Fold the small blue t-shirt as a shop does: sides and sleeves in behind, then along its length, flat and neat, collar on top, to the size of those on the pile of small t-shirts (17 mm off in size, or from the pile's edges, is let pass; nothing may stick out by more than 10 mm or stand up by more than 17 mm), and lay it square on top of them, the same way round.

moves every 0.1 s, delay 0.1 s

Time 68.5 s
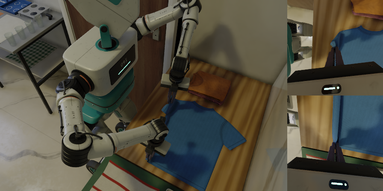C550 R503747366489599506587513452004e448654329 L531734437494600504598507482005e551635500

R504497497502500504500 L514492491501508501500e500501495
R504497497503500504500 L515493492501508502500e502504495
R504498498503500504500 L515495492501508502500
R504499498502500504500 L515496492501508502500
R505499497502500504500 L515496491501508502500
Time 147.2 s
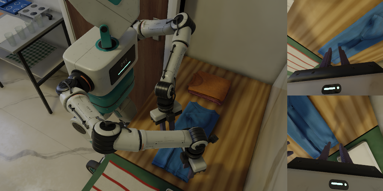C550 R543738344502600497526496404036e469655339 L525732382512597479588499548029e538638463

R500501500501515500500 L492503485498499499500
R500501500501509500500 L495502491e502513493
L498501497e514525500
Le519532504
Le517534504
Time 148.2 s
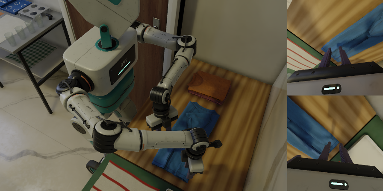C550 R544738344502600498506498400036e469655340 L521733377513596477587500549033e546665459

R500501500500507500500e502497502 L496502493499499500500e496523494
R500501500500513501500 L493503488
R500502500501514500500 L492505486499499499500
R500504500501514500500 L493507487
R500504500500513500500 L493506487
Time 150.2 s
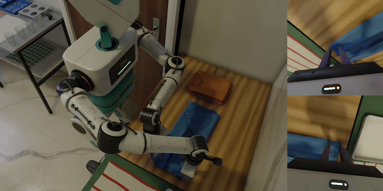C550 R544749344500600499453500412033e472659341 L513748360515596475586500551033e533682446

hold
hold
hold
R500501501 L500501501
R501502502 L501502502
L501503502
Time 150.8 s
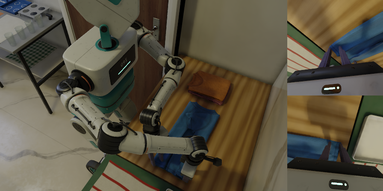C550 R544750344500600499453500412033e472660341 L513749360515596475586500551033e533683446

R500502500 L501504500
R500502500 L500504499
L500503499
R500501500 L501503499
R500502500 L501504499
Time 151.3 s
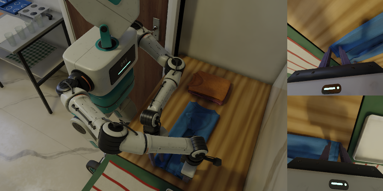C550 R544751345500600499453499412033e473660341 L513750360515596475586500551032e533684446

R500503500
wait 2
R500502500
R500503500500500500495 L500503500500500501496
hold
L501504499
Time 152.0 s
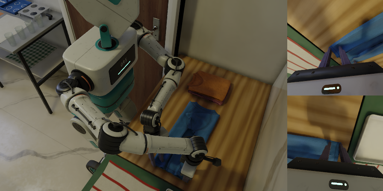C550 R544751345500600499453500412033e473661341 L513750360515596475586500551033e533684446

R500503499
hold
L500504500499500500500
R500503499500500500495 L500504500499500500495
hold
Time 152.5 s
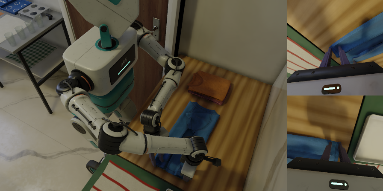C550 R544751345500600500453500412024e473661341 L513750360515595474586500551024e533684446

R500504499
hold
R500503499500500500495 L499504499500500501495
hold
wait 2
R499504499499500501496 L500505499500500501496
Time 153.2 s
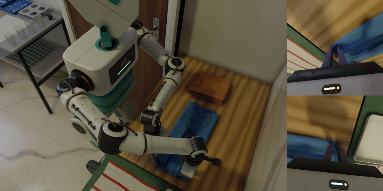C550 R545751345501600500453500412019e473661341 L513750360515595474586500551020e533684446

hold
L499504499
hold
R499503498500500500496 L499504499500500500496
hold
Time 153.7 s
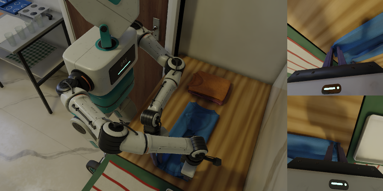C550 R545751345500600499453500412016e473661341 L513750360515596475586500551016e533684446

R499504498
hold
R499504499500500501494 L499504500500500501494
R499504499500500501494 L499504500500500501494
hold
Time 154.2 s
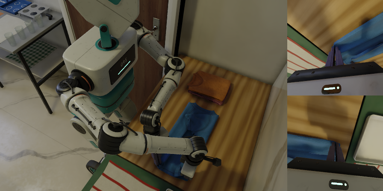C550 R545751345501600500453500412004e473661341 L513750360515595474586500551005e533684446

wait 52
L500505500
hold
hold
R500502499 L500503500
R500500500 L500501501
R501498501 L501499502
R501495502 L502497503501500500495
R502493503 L503494504
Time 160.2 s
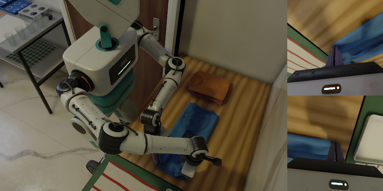C550 R545751345500600500453500412004e473661341 L513750360515596474586500551004e534684446

R503491504 L503491505
R503489505500501500500 L503489506500499501500
R504488506 L504488506501498501500
R505487507 L505487507501498501500
R505486507 L505487509501498501500
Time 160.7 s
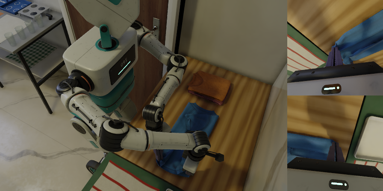C550 R546746348500600500453500412004e474658343 L515745363514596476585500553002e536681448

R505486509 L506487510502497501500
R505487510 L506487509502497501500
R506487509 L507487510502497501500
R507486510 L507486511502496501500
R507486511 L507486512502496501500
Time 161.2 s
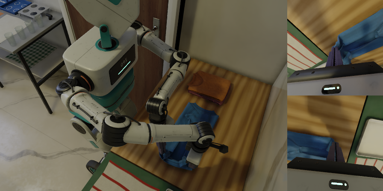C550 R549738352500600500452500412004e476655346 L519737368514597479582501557002e539678451

R506487511 L507487512502496501500
R507487512 L508487512503496502500
R507487512 L508487512503496502500
R507487512 L508487513502495501500
R508487513e503498506 L508488514502495501500e506491508
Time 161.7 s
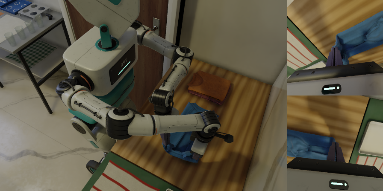C550 R553730359500600500453500412004e479652350 L523730375512598484578501563002e543675454

R508488513e508495512 L509488513503495502500
R508489513 L509488514503495502500
R508488514 L509488514502495502500
R508488514 L509488515502495501500
R509489514 L508489515503495501500
